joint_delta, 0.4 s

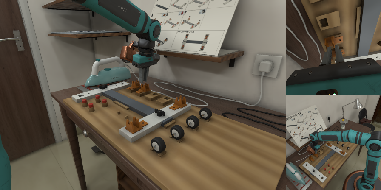R joints -34 6 105 10 67 -82, 578 389 853, -6 16 -98, -93 -37 -1, 13. Camera 315 -322 1084, 32 87 -38, 94 -35 -2

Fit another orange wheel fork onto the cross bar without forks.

R500502505501492500500
